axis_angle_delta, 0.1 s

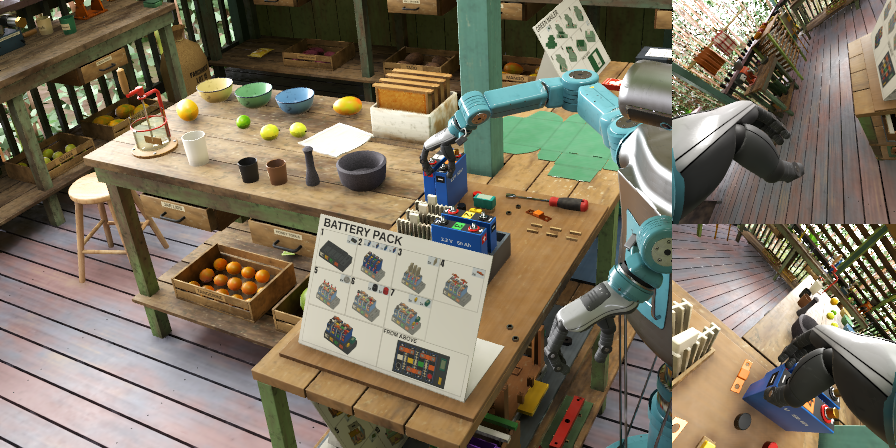R 444 -588 1001, 0 0 -100, 77 -64 0, 45, tips 15 17 125, 21 77 125, 4 77 125. L 449 431 1195, 0 0 -100, -100 -1 0, 43, tips 15 -18 125, 21 -76 126, 5 -76 126. Base. Camera 826 1328 2036, -4 -86 -51, -99 12 -12

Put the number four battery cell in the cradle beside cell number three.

right position: -0.4 0.4 -0.2; rotation: -0.63 -0.77 0.00 2.9; gripper: 4.5; thumb: 0.0 0.0 0.0; index: 0.0 0.0 0.0; middle: 0.0 0.0 0.0
left position: 0.0 0.0 0.0; gripper: 4.3; thumb: 0.0 0.0 0.0; index: 0.0 0.0 0.0
base: 0.0 0.0 0.0
